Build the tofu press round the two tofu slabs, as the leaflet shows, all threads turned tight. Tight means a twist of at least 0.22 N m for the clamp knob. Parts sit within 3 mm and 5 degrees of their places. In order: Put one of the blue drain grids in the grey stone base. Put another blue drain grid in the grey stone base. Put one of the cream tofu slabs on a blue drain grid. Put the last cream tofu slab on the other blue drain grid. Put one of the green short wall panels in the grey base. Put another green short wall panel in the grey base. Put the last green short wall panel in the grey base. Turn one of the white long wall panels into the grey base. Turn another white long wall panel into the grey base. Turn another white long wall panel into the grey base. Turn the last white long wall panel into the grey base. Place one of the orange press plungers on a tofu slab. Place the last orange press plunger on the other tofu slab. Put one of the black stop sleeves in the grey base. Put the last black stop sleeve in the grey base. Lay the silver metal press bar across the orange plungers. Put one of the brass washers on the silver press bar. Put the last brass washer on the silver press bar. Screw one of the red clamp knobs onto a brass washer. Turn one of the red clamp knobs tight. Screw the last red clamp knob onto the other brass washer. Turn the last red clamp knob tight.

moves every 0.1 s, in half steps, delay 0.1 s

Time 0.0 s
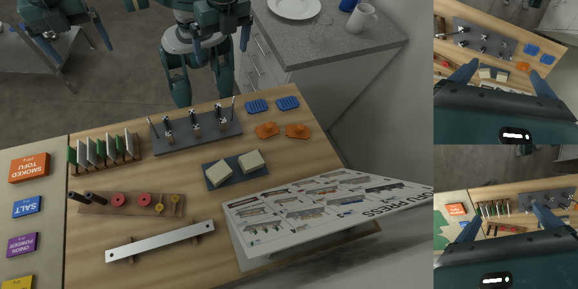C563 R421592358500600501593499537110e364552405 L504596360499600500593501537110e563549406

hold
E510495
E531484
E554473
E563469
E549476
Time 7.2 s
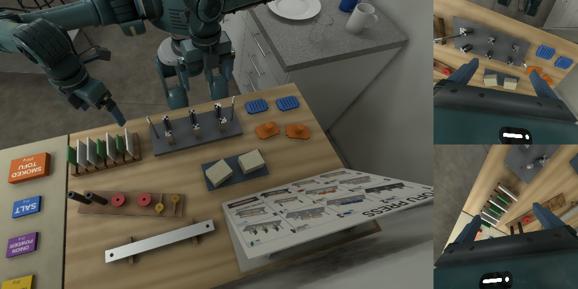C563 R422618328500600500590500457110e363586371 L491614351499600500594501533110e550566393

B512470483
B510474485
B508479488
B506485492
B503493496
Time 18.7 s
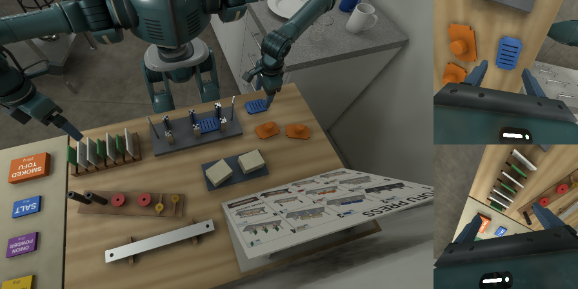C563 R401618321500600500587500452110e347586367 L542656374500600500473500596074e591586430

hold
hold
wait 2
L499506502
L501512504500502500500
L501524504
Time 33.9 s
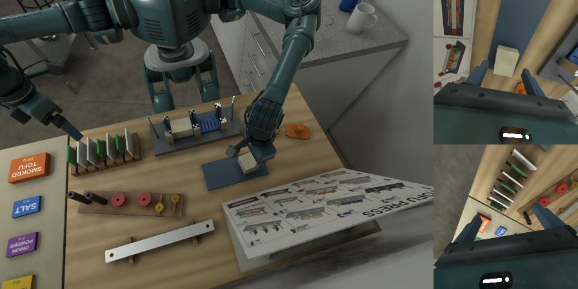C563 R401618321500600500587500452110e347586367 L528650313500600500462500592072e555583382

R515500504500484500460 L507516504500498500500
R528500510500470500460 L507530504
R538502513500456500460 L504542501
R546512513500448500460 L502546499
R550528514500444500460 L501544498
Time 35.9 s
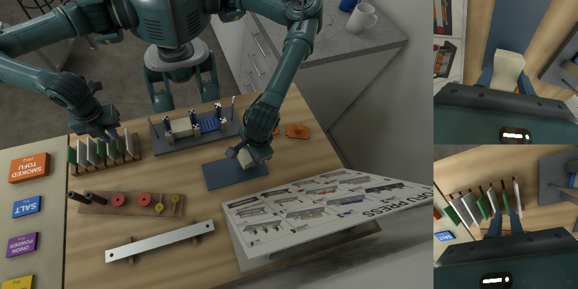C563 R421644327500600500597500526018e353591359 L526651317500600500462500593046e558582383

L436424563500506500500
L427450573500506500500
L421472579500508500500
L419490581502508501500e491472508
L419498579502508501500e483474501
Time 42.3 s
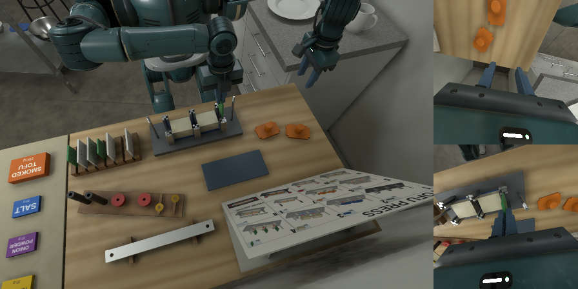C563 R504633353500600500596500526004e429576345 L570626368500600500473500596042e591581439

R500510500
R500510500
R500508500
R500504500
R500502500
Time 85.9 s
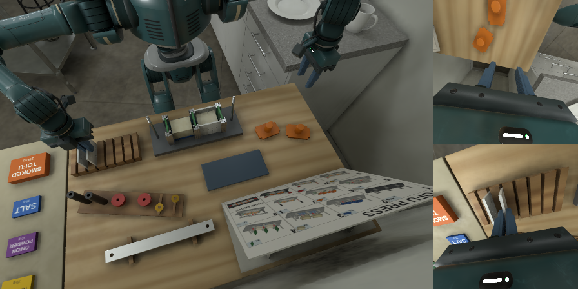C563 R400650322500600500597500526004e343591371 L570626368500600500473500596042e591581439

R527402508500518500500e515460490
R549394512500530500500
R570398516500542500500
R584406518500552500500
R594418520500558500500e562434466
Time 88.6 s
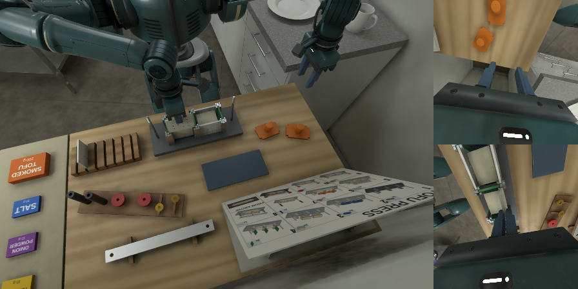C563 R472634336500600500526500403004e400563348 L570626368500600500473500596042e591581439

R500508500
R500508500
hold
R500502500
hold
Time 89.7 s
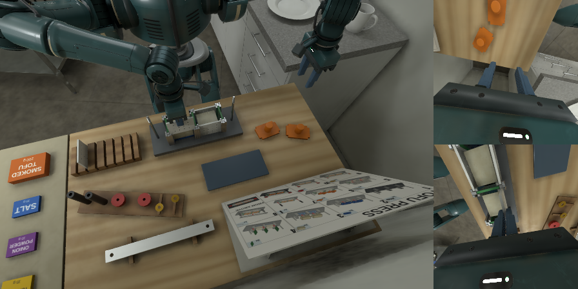C563 R472638336500600500526500403004e400564347 L570626368500600500473500596042e591581439

R500538500
R501540498e510512494
R501538498
R500534500
R500524500
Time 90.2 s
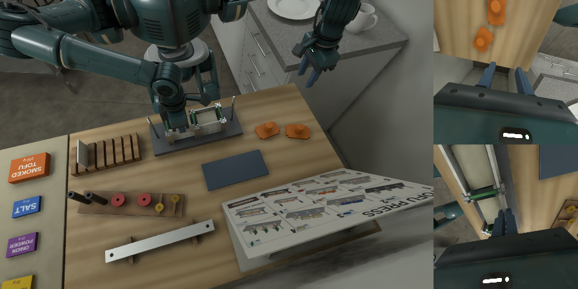C563 R472649337500600500526500403004e402568345 L570626368500600500473500596042e591581439

R501514498500502500510
hold
R500502500500500500500
hold
R500498500
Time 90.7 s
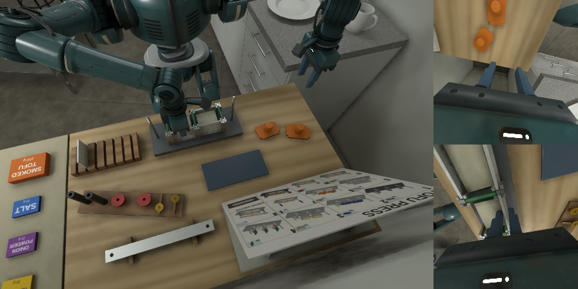C563 R472651336500600501526501403014e403569345 L570626368500600500473500596042e591581439

R500482500
R496460499500498500503
R478430496500488500500
R455408491500474500500
R421416484499456502500e418480525
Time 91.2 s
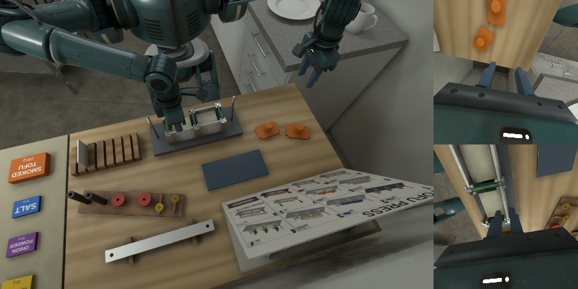C563 R468636335501600500535500406017e395565348 L570626368500600500473500596042e591581439

R396440479499442502500e401498526
R384468475501436502500e392518528
R379490474501432502500e396532531
R377500473499432502500e398540536
R376502475499432502500e406546540
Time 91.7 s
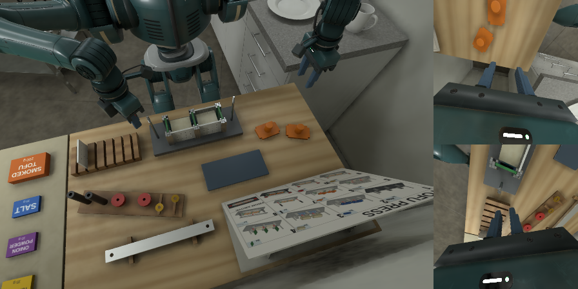C563 R436628329501600500583500444017e366570356 L570626368500600500473500596042e591581439

R378502476501430502500e415546544
R378504476501430502500e424546549
R378512476501432502500e434546550
R380524474501434502500e443548548
R400552478499444502500
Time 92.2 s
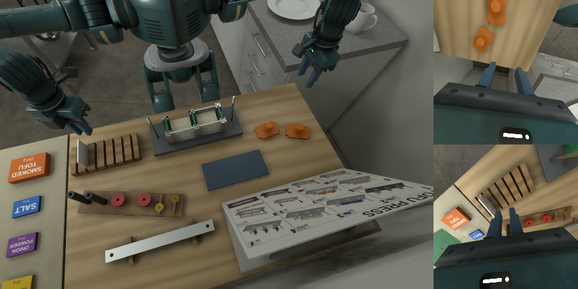C563 R403630322501600500600499506017e346583370 L570626368500600500473500596042e591581439

R425578485499458502500
R459572490499476502500
R485548496499492502500
R496524499
R500508500
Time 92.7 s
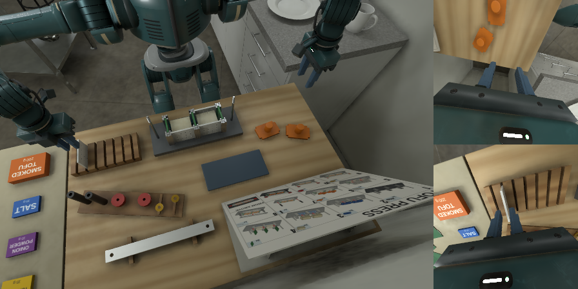C563 R393645320500600500596500526017e341591375 L570626368500600500473500596042e591581439

hold
hold
hold
R501506498 L488500490
R501516498 L474502476
R501528498 L454512458
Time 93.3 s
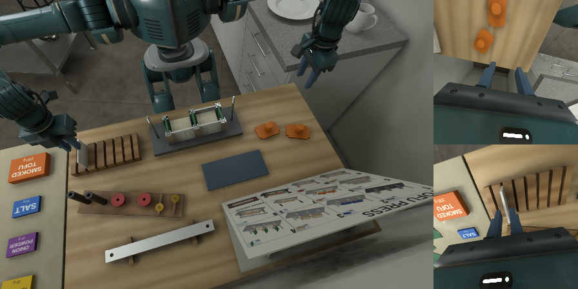C563 R393647320500600500596500526017e341591374 L567627366500600500473500596042e590580436

R500534500 L435526442
R500530500 L431546437
R500520500500500500483 L432568439e474494424
R500510500 L445584451e475504433
L460586464
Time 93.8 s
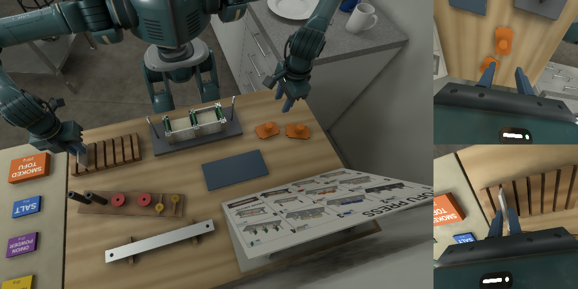C563 R393653320500600500596500526005e341592374 L549641350500600501473499596042e584578416

L479568479
L494544492
L500520500
hold
L500500500
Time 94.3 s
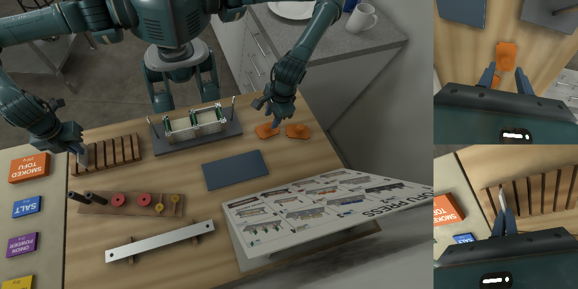C563 R393653320500600500596500526004e341592374 L547652348500600500473500596042e583581411

R500496500
R500482500
R502464501
R513434506500508500500
R528410512500516500500e510466493
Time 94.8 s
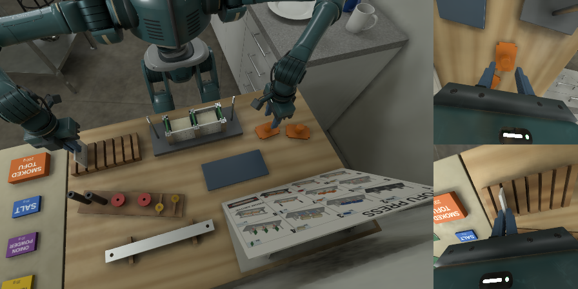C563 R394645320500600500597500524004e341591374 L547652347500600500473500596042e583581411

R554406524500530500500
R576420532500546500500
R595448539500556500500
R606474545501562498500e548454462
R608490545501564498500e557450462
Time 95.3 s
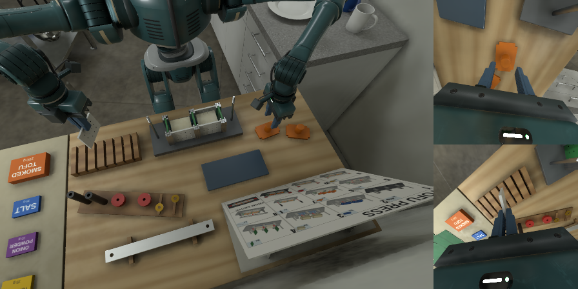C563 R416627329499600500598501479004e351578366 L547652347500600500473500596042e583581411

R610498546501566498500e563450462 L500500500
R612502546499566498500e574452461
R612502546499566498500e581452465
R611500548501566496500e592452470
R609502548501564496500e596454477
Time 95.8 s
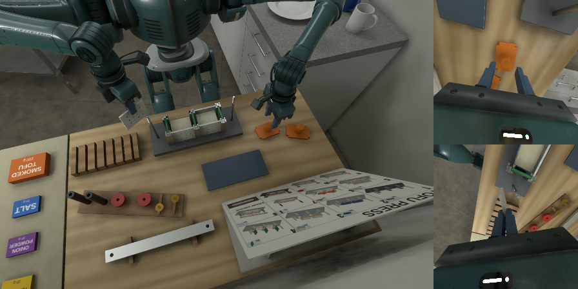C563 R446626343499600500567501426004e373564356 L547652347500600500473500596042e583581411

R606510545499562498500e601460481
R597518540499558498500e598468486
R573526529501544496500e576484490
R545532517501526496500
R521522508501512498500
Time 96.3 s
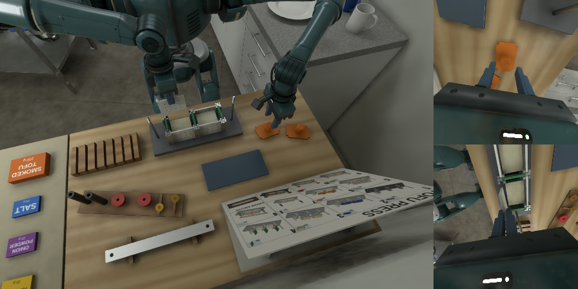C563 R468632352499600500527500404004e395557352 L547652347500600500473500596042e583581411

hold
hold
R501500498
hold
hold
hold
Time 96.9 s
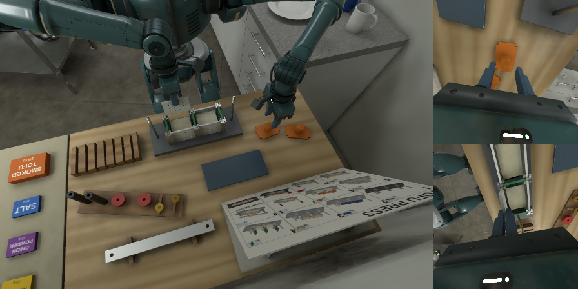C563 R468633352500600500526500403004e396557352 L547652347500600500473500596042e583581411

hold
R499502498
R499504498
R501506498502500499500
R500508500
R500508500
R500508500
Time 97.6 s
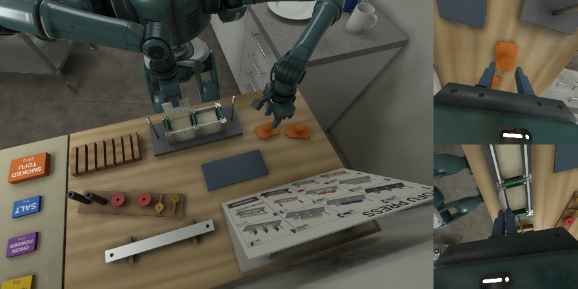C563 R468634352500600501526501403004e396558351 L547652347500600500473500596042e583581411

R500508500
R500506500
R500504500
R500504500
hold
hold
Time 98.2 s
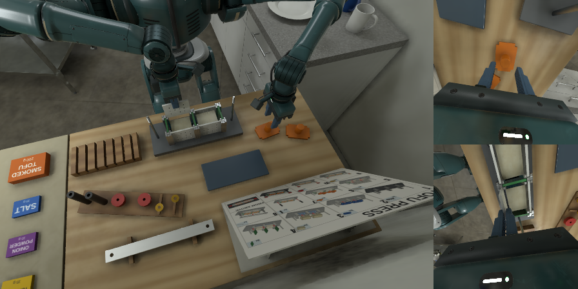C563 R468636352500600501526501403004e396559351 L547652347500600500473500596042e583581411

hold
hold
R501506498 L502506501
R501512498 L502514499
R501522498 L502528499
R502532501 L500538500
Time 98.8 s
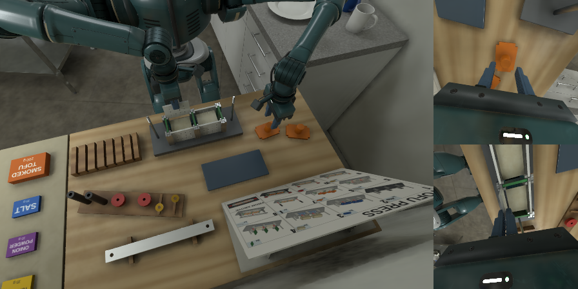C563 R468638352500600502526502403004e397560350 L547654347500600500473500596042e583583411

R502538499 L500542500
R502540499 L500538500
R502538499 L501528498
R502534499e512508495 L500518500500500500460
R502526499 L500510500500500500460
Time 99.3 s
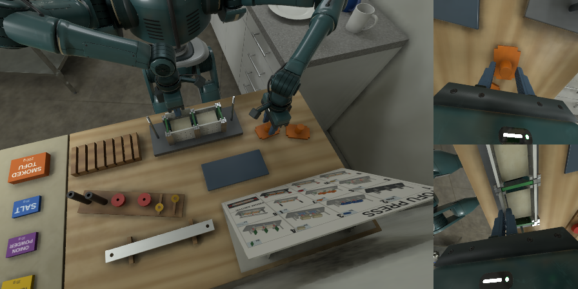C563 R468648352500600502526502403004e400564347 L547664347500600500472500596041e583586409

R502516499498500499510 L500504500500500500464
hold
hold
hold
R498498499
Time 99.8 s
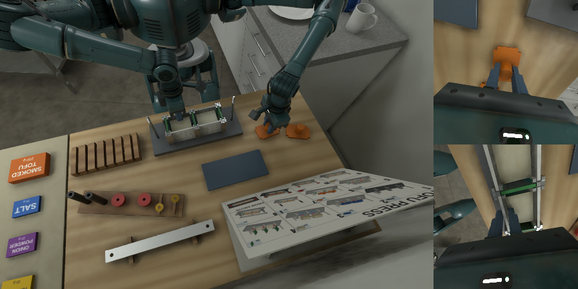C563 R468651352500600501526501403014e401564347 L547664348500600500472500596025e583586409

R498484499
R496462499502500501520
R483432493
R463410483500500500500 L500496500
R437412472 L500484500
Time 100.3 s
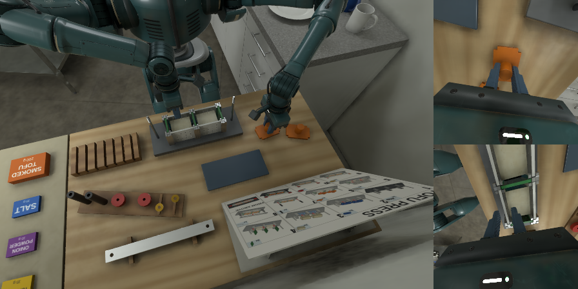C563 R466640351500600501526501403034e392560351 L547664348500600500472500596025e583586409

R413430461e407492534 L500464500
R397456452e403508535 L500434500
R390480448499500502500e403526533 L496408501e496460513
R388496447e410536533 L482394499500502500500e490454507
R386500447e415540534 L465390498e482452497
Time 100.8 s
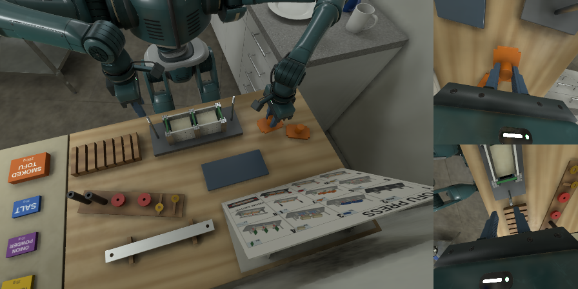C563 R440626339501600501526501403034e366564360 L546648347500600500473500596025e582578412

R386502447e423544536 L442398498500502500500e473452484
R388502447e436542536 L422412497500504500500e462454473
R392502448e446540535 L405430496e453456462
R401502453e456536529 L395446495502504501500e446460456
R426502467e471524521 L390470494500506500500e441468450
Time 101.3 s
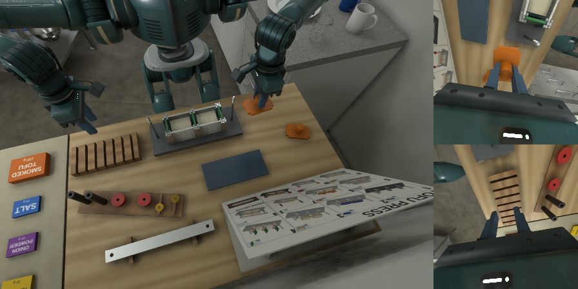C563 R410626325501600501526501404034e349576370 L526623346500600500475500597025e571566404

R454502479 L385490494500506500500e436476448
R479502488 L385500494499506502500
R495500496498498501500 L383500494499504502500
R500500500 L383500496500504500500
L385506494500506500500
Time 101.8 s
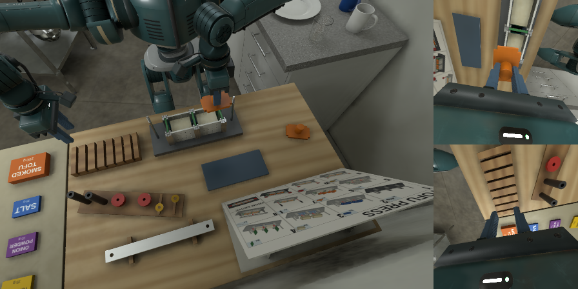C563 R402626321500600500527500404034e346578372 L494620345500600500480500598025e550561389

L396522493499506502500e422500461
L416542495
L447566497
L476582497499502502500
L492570498
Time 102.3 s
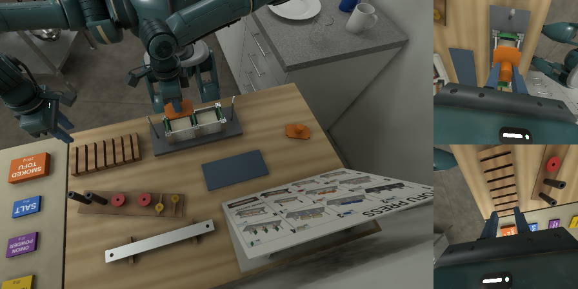C563 R401626321500600500527500404034e346578371 L471632344500600500484500599025e535566380

L498546499
L499520502498500499500
hold
L502500499
hold
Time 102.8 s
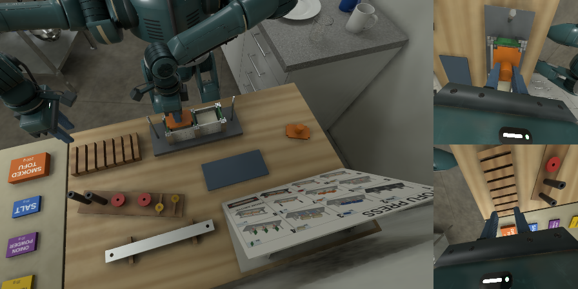C563 R401626321500600500527500404034e346578371 L470640344500600500484500599025e535568378

hold
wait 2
L501502498502500501500
L501504498
L501506498502498501500
L501508498
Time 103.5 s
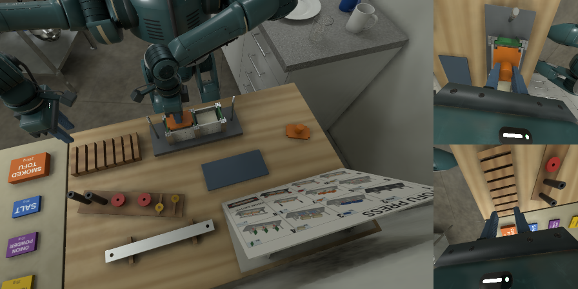C563 R401626321500600500527500404034e346578371 L471641343499600501484499599025e535569378

L500510500
L500510500
L500510500
L500510500
L500510500
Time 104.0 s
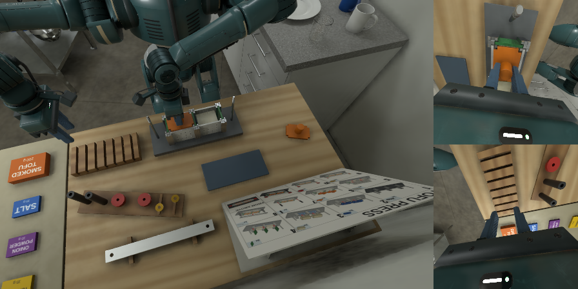C563 R401626321500600500527500404034e346578371 L471644343499600501484499599025e535571377

L500508500
L500508500
L500510500
L500510500
L500508500
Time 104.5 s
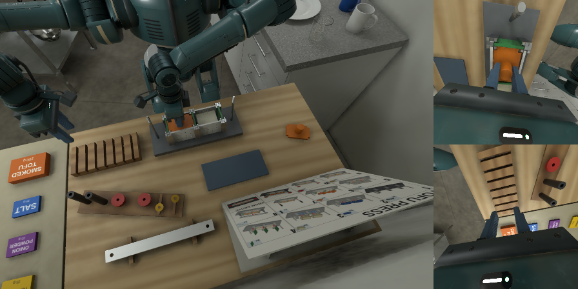C563 R401626321500600500527500404034e346578371 L471647343499600501484499599025e535572377

hold
L502504501
L500500500
hold
hold
hold
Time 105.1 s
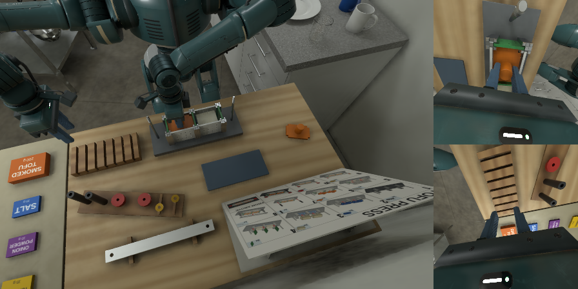C563 R401626321500600500527500404034e346578371 L471647343499600501484499599025e535572377

hold
hold
L500500500500500500510
L502500501500500500508
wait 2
L500496500
L500480500
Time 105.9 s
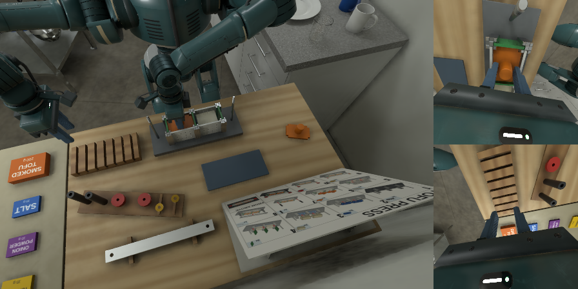C563 R401626321500600500527500404034e346578371 L471647343499600501484499599033e535572377

L502466501500500500509
L512460503
L529464508
L560480515500498500500
L589494523501496498500
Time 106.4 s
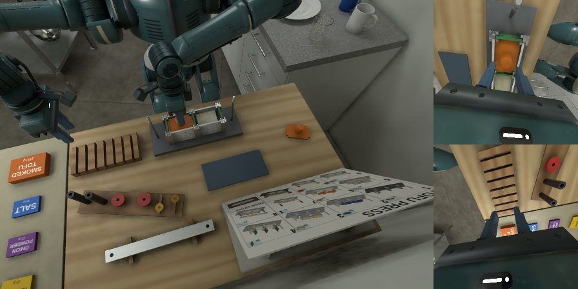C563 R401626321500600500527500404034e346578371 L476638345499600501483499599042e542568381

L608498529501496498500
L614500530500496500500e595496560
L616500531500496500500e590500569
L618500531501496498500e587508575
L618500531501496498500e581514579
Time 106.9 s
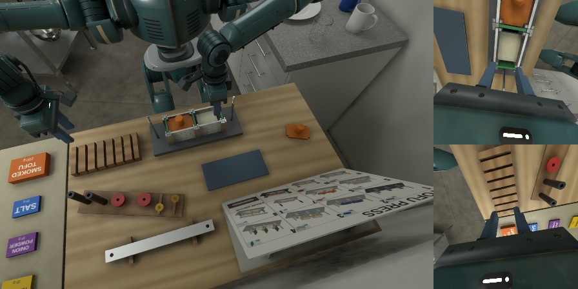C563 R401626321500600500527500404034e346578371 L506638353499600500479500598042e568568398

L618500531501494498500e576520584
L618508531501494498500e567528586
L614520530501496498500e558534583
L608544529501496498500e550542574
L593560524e539546561
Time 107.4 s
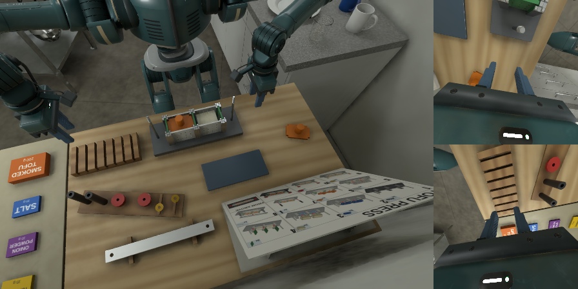C563 R401626321500600500527500404034e346578371 L538641361500600500475500597042e586577421

L566554517500498500500e522536540
L541538510
L518518503501498498500
hold
L500500500
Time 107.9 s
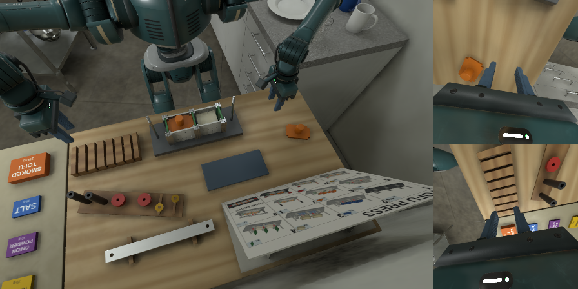C563 R401626321500600500527500404034e346578371 L551652365500600500473500596042e589582428

hold
hold
hold
B505503500
B516510500
B528518500
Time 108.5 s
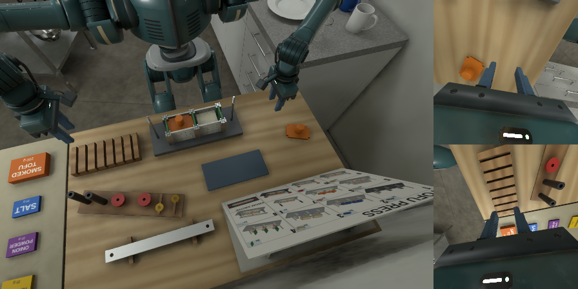C563 R403626319500600499527499404034e349578369 L553651363501600500473500596042e592582425

B537525500
B541528500
B539526500
L500500500 B532520500
B520513500
